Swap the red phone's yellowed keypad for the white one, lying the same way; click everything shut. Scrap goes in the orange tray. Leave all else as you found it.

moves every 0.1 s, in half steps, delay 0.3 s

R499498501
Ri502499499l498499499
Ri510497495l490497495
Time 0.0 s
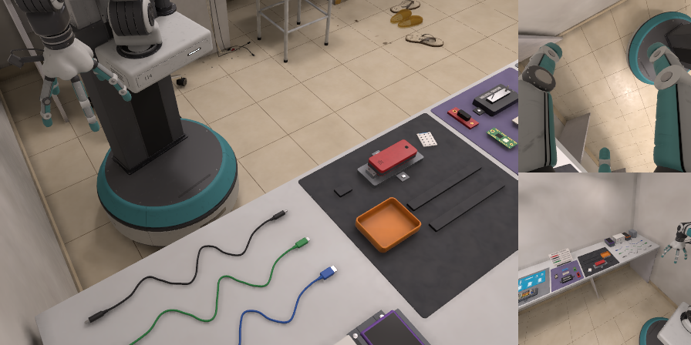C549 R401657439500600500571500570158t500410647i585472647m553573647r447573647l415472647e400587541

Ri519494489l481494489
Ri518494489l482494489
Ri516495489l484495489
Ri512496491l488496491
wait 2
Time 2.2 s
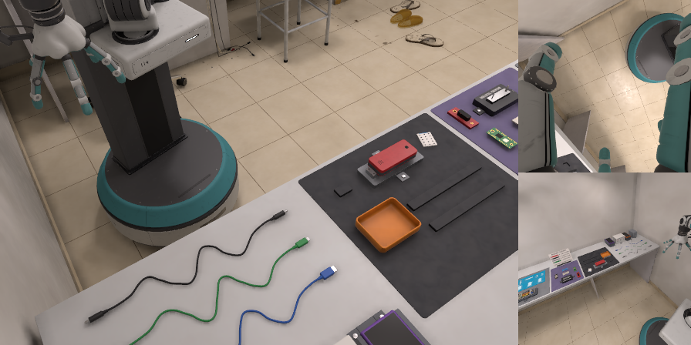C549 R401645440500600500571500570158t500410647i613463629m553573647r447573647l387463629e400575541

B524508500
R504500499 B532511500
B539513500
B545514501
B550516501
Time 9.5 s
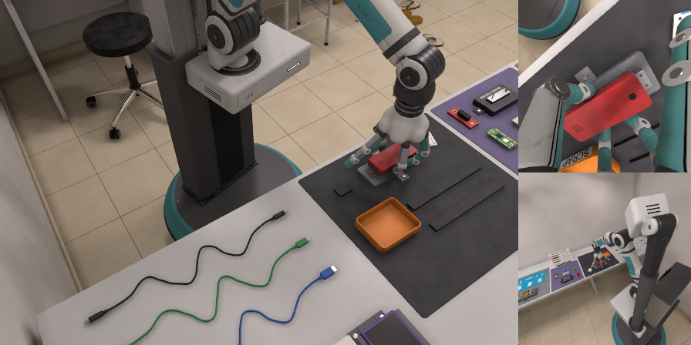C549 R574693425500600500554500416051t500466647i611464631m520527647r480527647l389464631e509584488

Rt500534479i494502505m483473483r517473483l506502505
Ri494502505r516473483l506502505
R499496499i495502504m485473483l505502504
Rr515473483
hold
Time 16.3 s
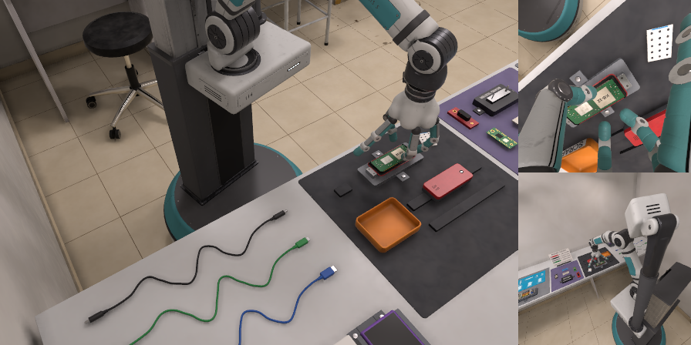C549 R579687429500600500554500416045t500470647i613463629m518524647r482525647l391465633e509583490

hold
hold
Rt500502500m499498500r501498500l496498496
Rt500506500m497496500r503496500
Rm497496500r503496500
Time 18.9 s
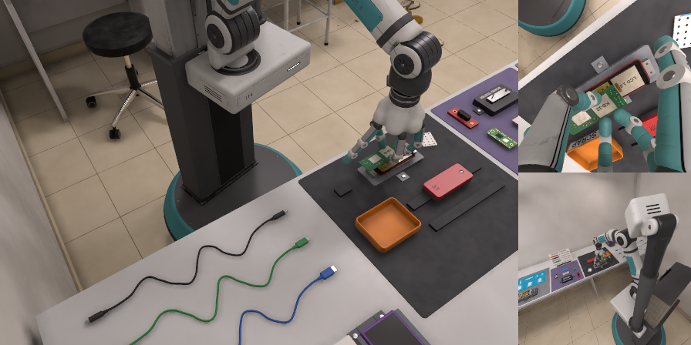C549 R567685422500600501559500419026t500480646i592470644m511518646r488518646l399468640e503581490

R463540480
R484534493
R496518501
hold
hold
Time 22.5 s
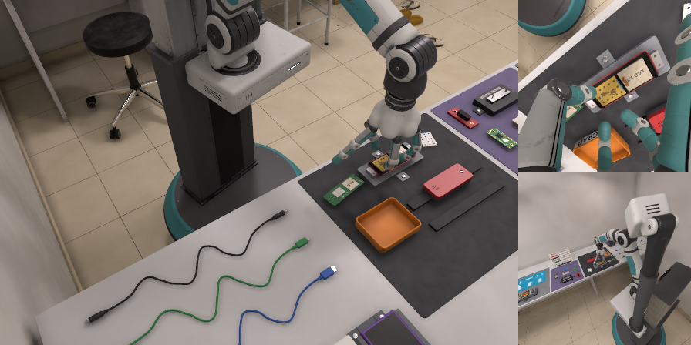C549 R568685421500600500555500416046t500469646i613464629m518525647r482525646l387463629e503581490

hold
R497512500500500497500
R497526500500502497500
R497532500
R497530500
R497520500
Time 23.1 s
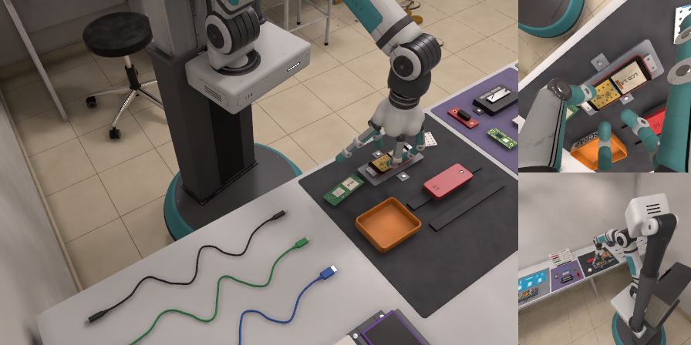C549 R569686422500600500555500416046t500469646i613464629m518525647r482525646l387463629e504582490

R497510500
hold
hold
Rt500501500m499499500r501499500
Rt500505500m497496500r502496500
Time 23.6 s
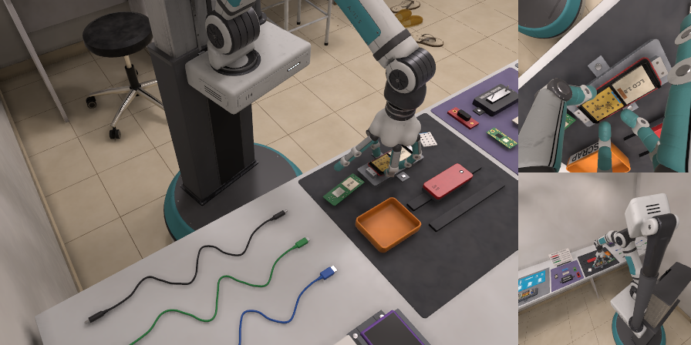C549 R569693422501600500554500416046t500469646i613464629m518525647r482525646l387463629e506583488

hold
Rt500505500m497496500r503496500
Rt500505500m500499500r500501500
Rt500503499i499500501m498497499r502497499l501501501
Rt500504497i497501503m497496497r503496497l503501503
Rt500504497i496501504l505502504
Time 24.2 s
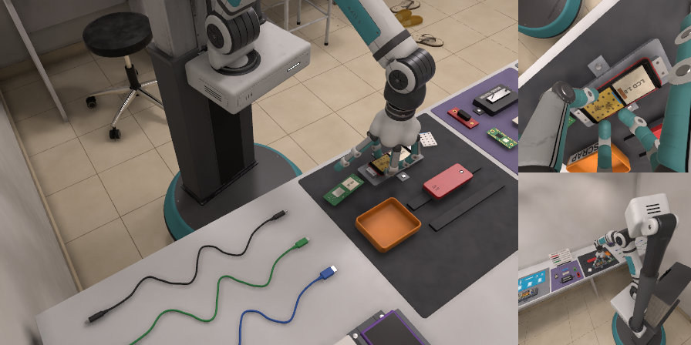C549 R569692422501600500554500416038t500475647i613464629m516522647r484523647l387463629e506583488

Rt500505498m497495498r503496498l505502505
Ri497501503l504501504
Rt500503499i497501502r502497499l505502504
Rt500504499i497501503m498496499r502496499l503501502
Rt500505498i497501502m497495498l503501502
Ri499500501r503495498l505501503
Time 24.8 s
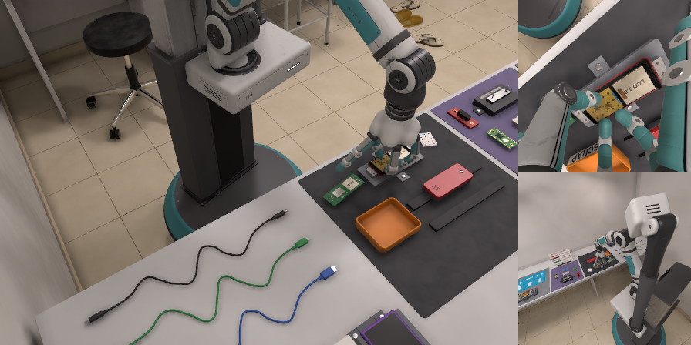C549 R569692422501600500554500416029t500479645i609465633m513519645r487519645l392465634e506583488

Rt500506497i498500501m496494497r503494497l506502504
R497498500t500507497i496501503l506502504
R497492500t500508496m496493496r503493497l507502504
R499482499t500509495i495502503m496492496r504493496l507502504
R497466491500492500500l506502503
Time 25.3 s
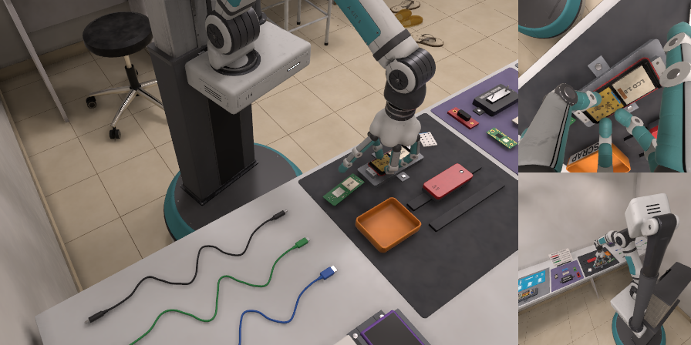C549 R569692422501600500554500416028t500479645i604466637m512519645r488519645l399467638e506583488

R494458480500482500500t500509495i496501502l505502503
R492468460500456500500i495502503l504501502
R492484441499430499500i494502503
R491494428499416499500
R491498425500414500500i496501502
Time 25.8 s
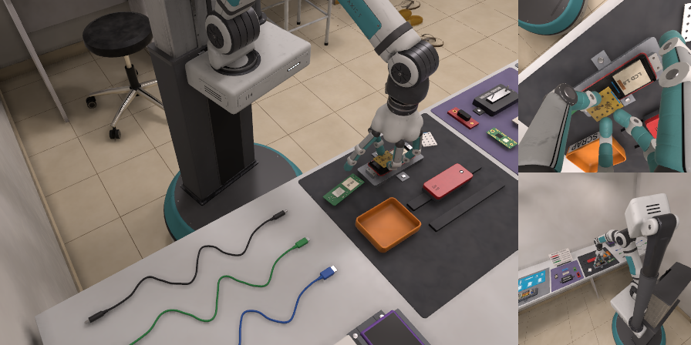C549 R568686419501600500562500422026t500479645i597468641m511518645r489518644l409470644e505583487

R489498426500414500500i497501501
R489500426499414499500
R489498426499414499500
R491500428497416500500
R492510435497422500500
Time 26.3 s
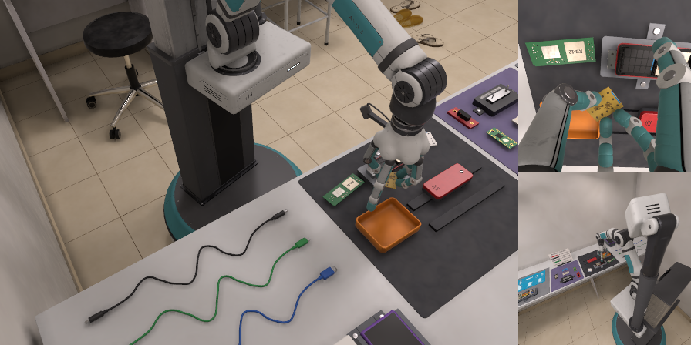C549 R566685402501600501598500478026t500479645i591470644m511518645r489518644l410471645e508588478

R492520449499434499500
R495526469499460499500
R497526486
R497516497
hold
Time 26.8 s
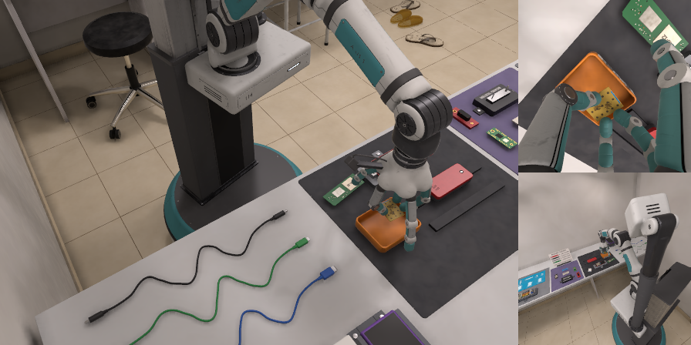C549 R564687384501600501587499548026t500479645i589471645m511518645r489518644l410471645e511597466

R499498501
hold
hold
hold
hold
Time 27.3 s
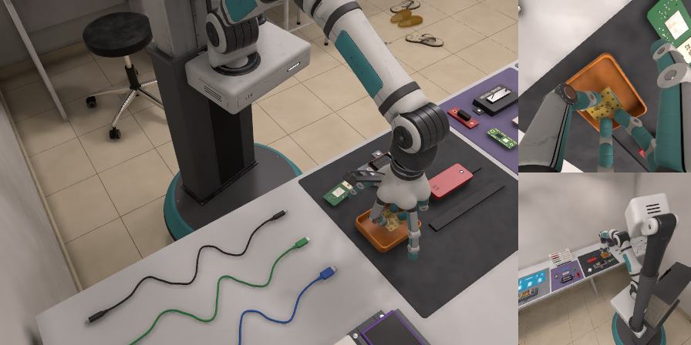C549 R564691382501600501584499554026t500479645i589471645m511518645r489518644l410471645e511598465

R500498503
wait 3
R496504501499500507500
R494510503497500511500
R496518504
R494520503
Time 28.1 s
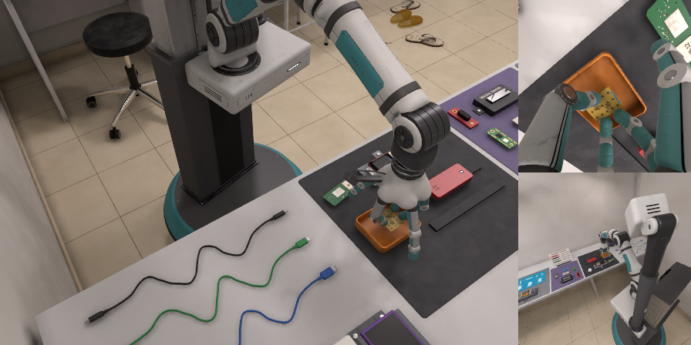C549 R564691383500600500584499554026t500479645i589471645m511518645r489518644l410471645e511598465

R496520501
R499516501
R499510501
R499504501
Rt500505497i506498497m499496498r500496499l494499497
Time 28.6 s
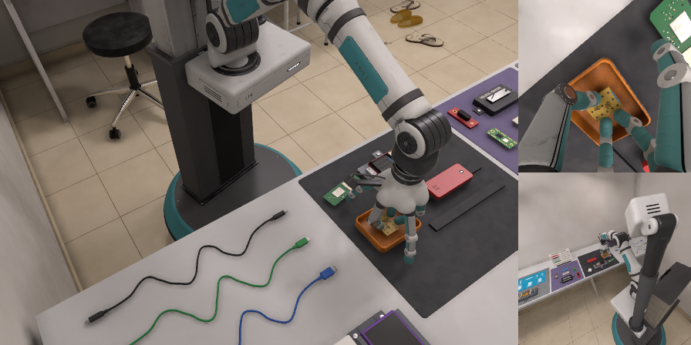C549 R563696383496600499584504554026t500479645i589471645m511518645r489518644l410471645e513600464

Rt500498500i513496493m503501500r497501501l487496492
Rt500493501i517494489m506505501r494505502l479493486
Rt500493502i513496491m506506502l484495489
Ri511497492l490497492
Ri507498495m502502501l495499496
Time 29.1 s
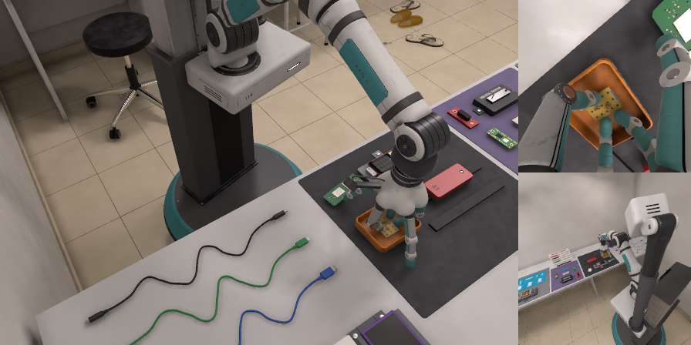C549 R563697383496600499584504554028t500478645i598468641m512518645r488518645l402468640e513600464

Ri505498496l497499497
Ri502499498
hold
hold
R497486500i502499498
R499470501
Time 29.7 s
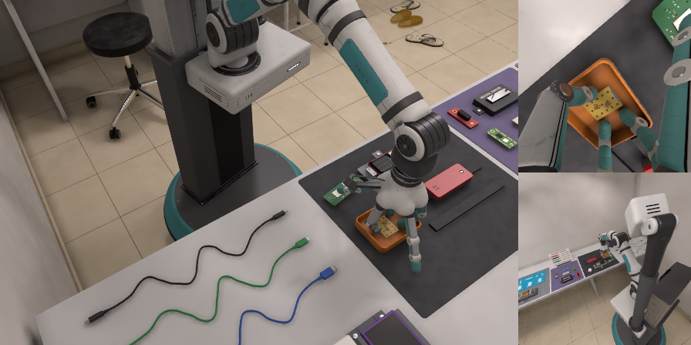C549 R563697383496600499584504554041t500471647i612464630m517523647r484523646l387464629e513600464

R503448506
R507438516i501500499
R521450541500506500500
R536472568500512500500t500498500m501501500r499502500
R546488584500516497500
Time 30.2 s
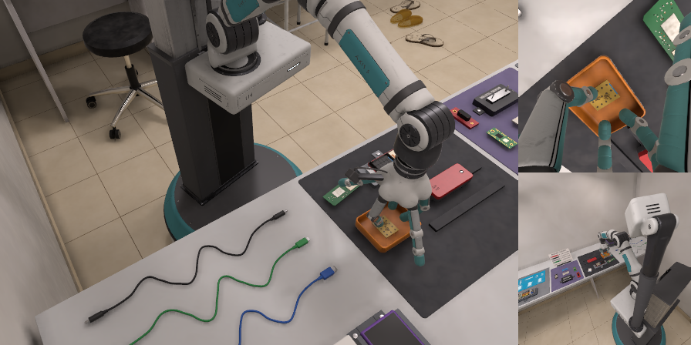C549 R564690384496600499584504554041t500471647i613463629m517523647r483523646l387463629e512599465

R549496589500516497500m501501500
R547498591500516497500
R547498591501516499500
R549498589501516499500
R549500589501516499500
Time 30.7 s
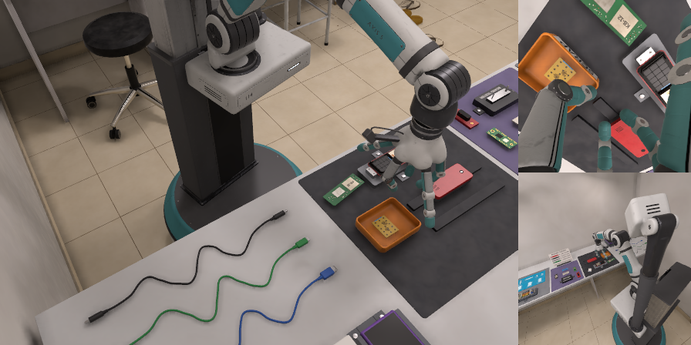C549 R575685403497600499590503543045t500470647i613463629m518524647r483524646l387463629e513592476

R546498589500516497500
R546498589500516497500
R547498588500516497500
R546502587501516499500
R540512578501514499500
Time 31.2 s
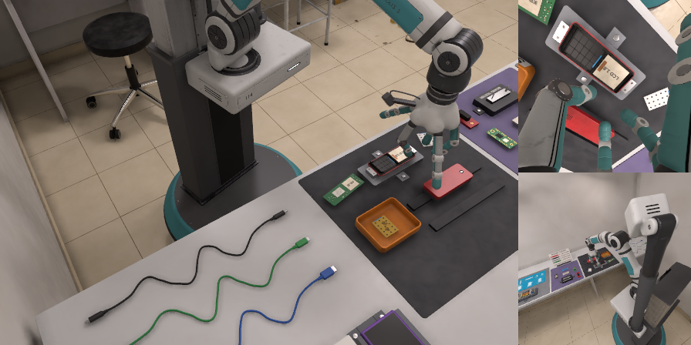C549 R589685427498600499596502529045t500469647i613463629m518524647r482525646l387463629e515587486

R534526562503512497500
R520532537
R506528514501502499500
R499516504
hold
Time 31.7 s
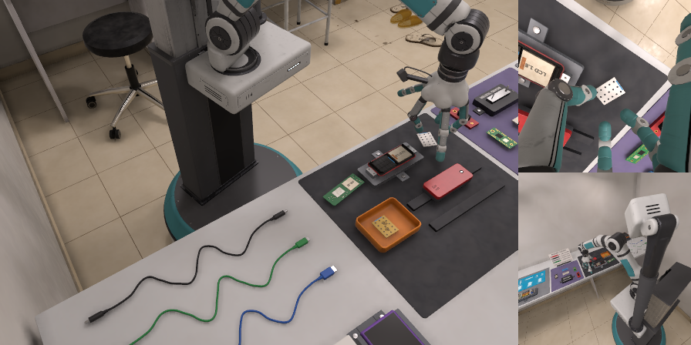C549 R600689446499600500599501517045t500469647i613463629m518524647r482525646l387463629e518587493

R497498500
hold
hold
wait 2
R496498499
hold
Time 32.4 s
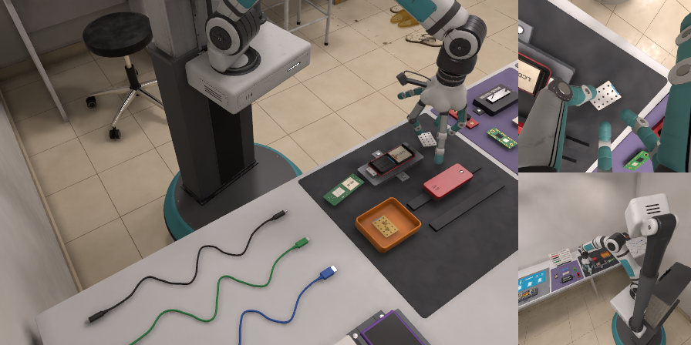C549 R601692447500600500599500516045t500469647i613463629m518524647r482525646l387463629e520587493

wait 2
R500510500
R500522500499502499500
R500530500
R497526500
R497518500
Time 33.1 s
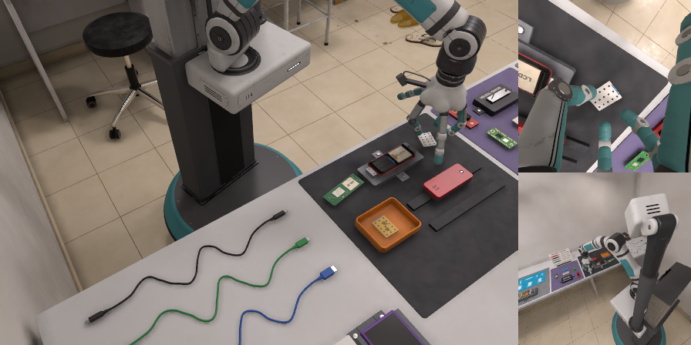C549 R601693447500600500599500516045t500469647i613463629m518524647r482525646l387463629e520588493

R497510500
hold
Rt500504500m498497500r501498500
Rt500505500m497496500r502496500
Rt500506500
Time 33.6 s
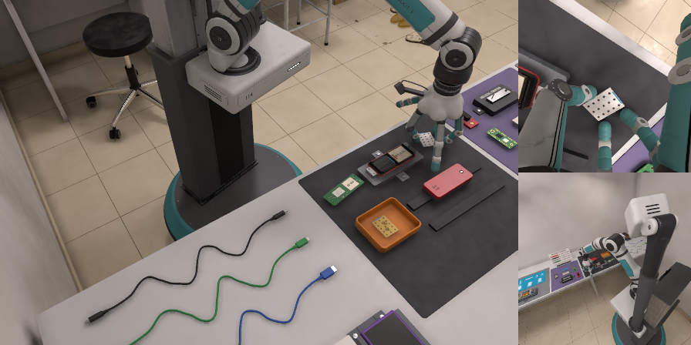C549 R601699447500600500599500516045t500470647i613463629m518524647r482525646l387463629e522589492

Rt500506499m497496500r503496500
Rt500507499m497496500r503496500
Rt500504498m499499499r501499499
Rt500507497i497501503m497497498r502497498l503501503
Rt500507497i495502504m497497498l505502505
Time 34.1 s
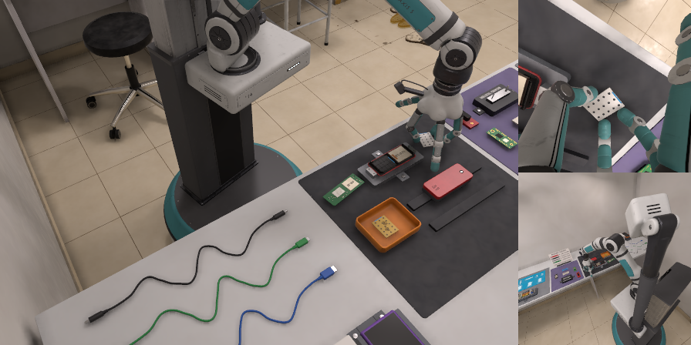C549 R601698447500600499599500515037t500472647i613463629m515521647r485521646l387463629e522589492

Ri495502504l506502505
Ri496501503
Rt500506498i495501504r502498499
Rl504501503
hold
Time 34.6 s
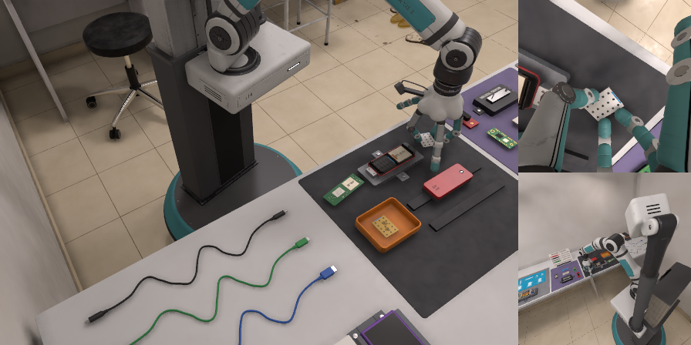C549 R601699447500600499599500516031t500475646i608465633m513518646r486519645l391465633e522589492

R499498501
R499490501
R497472500
R497448500t500504498i498501501m499497499r501497499l502500501
R486436491500510500500t500505498i497501502m498496498l503501502
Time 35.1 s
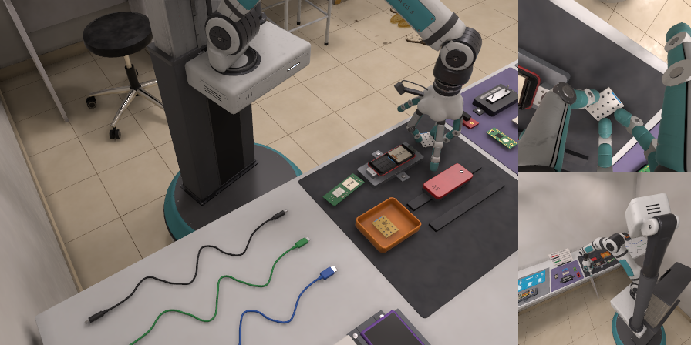C549 R601699447500600499599500516029t500478646i604466637m512518645r487519645l397466637e522589492

R470440479500528500500i496502503r502496498l504501503
R449458460500552500500t500506497i496502503m497495498r503495498l504502503
R430478446500572500500t500507496i495502503m497494497l504502503
R417494436500584500500t500508496r503494497l503501502
R414498430500586500500t500509495i496501502m497493496l503501502
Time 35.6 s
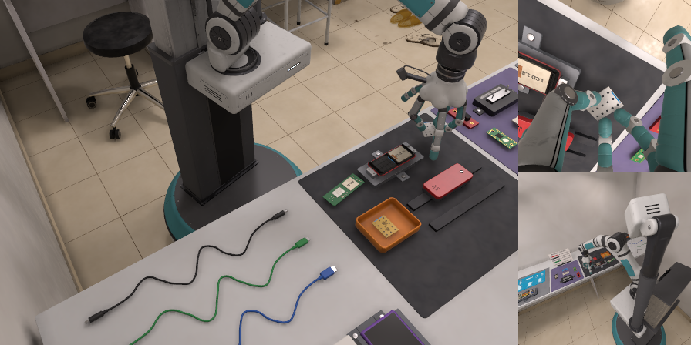C549 R598687445500600499600500506027t500479645i601467639m512518645r488518645l399467639e517586494

R417498433500586500500t500510495i495501502r503493497l503501501
R421500437500582500500i495501503l503501501
R437506450500566500500i496501502l503501501
R461518471500538500500i497501502l504501502
R483520489499514501500
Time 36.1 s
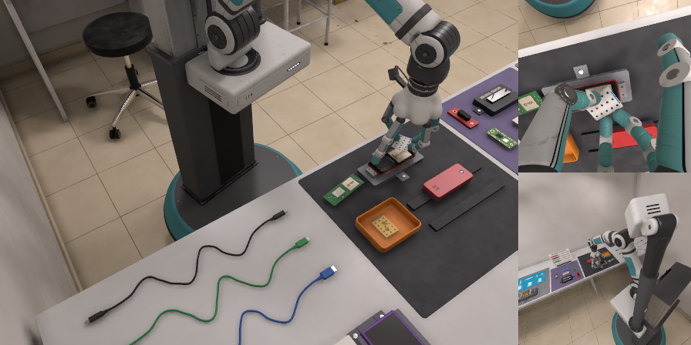C549 R576685427500600500573500432026t500478645i593470643m511517645r490518645l405469643e506582491

hold
hold
R499498501500500500500
hold
R499502501501500501500
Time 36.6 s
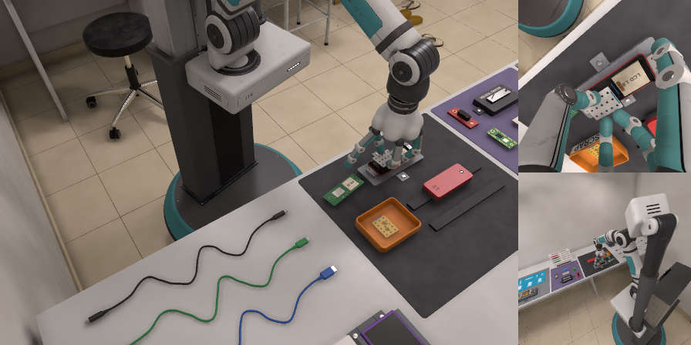C549 R569688422500600500554500416026t500478645i590471645m510517645r490518645l409471644e505582489

R501508501501498507500
R501514501503498509500
R500518500
R499516501
R499510501
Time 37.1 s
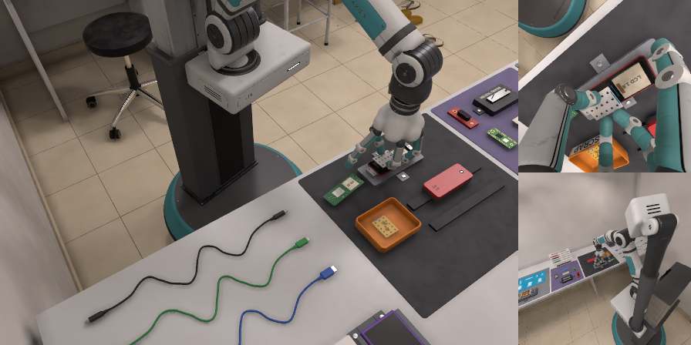C549 R569689422497600500555502416026t500478645i590471645m510517645r490518645l410471645e506583488

Rt500509495i502500499m498494497r501494497l499500499
R497500500t500502498i511497494m502499499r498499499l490497494
Rt500495500i517495489m506505501r494504501l487496492
Rt500492501i517494488m507507502r493506502l482494488
Rt500492502i512496491m506507502r494506502l485495489
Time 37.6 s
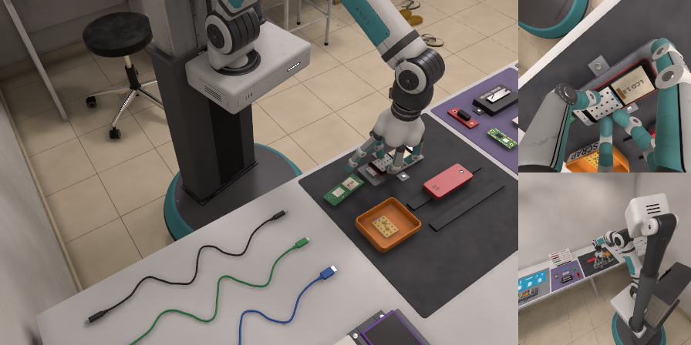C549 R570692422495600501555504416026t500478645i591471645m510517645r490518645l409471644e508584486

Ri509497493m503504501
hold
hold
R497484500
R493470499
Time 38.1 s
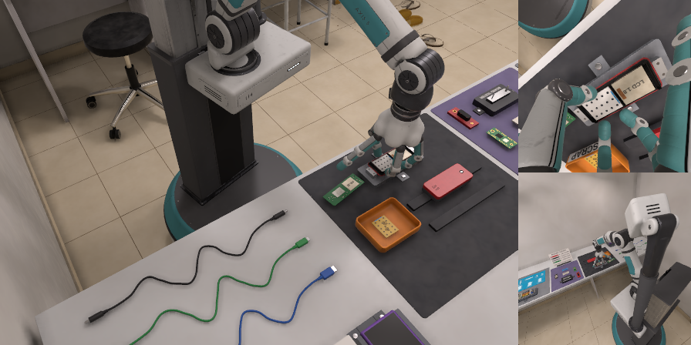C549 R569692422495600501555504416044t500470647i613463629m517524646r483524647l388464630e508584486

R472462486500496500500
R448462470500492497500r500501500
R424474457499488496500
R411492450499486496500
R413506448499486496500
R421514454499488496500
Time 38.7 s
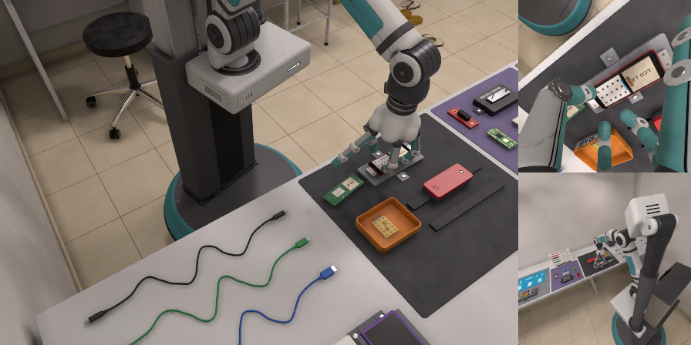C549 R564686419496600501557503418044t500470647i612464630m518525646r482524647l388464630e504582488

R449522471500492497500
R477526489
R494518497
R497506500499500501500
hold
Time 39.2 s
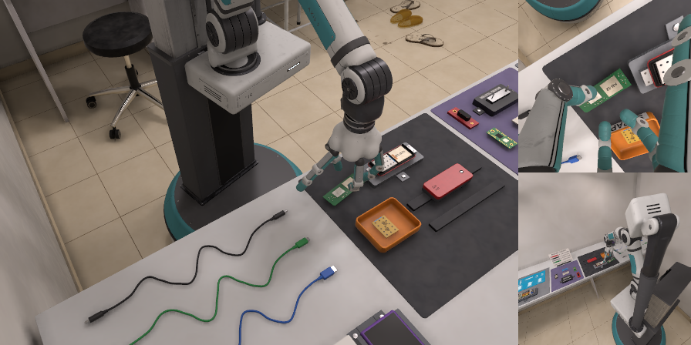C549 R544688408500600500566500425045t500470647i612464630m518525646r482525647l388464630e497581486

hold
hold
hold
R500498503
hold
hold
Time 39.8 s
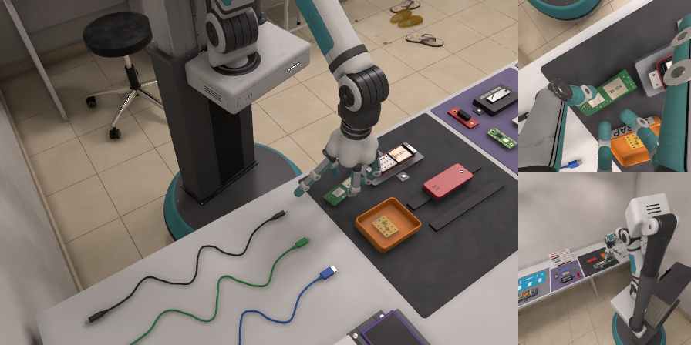C549 R544690407500600500566500425045t500470647i612464630m518525646r482525647l388464630e497581485

hold
R499512499
R499524499
R499532499
R497528500
R499520501
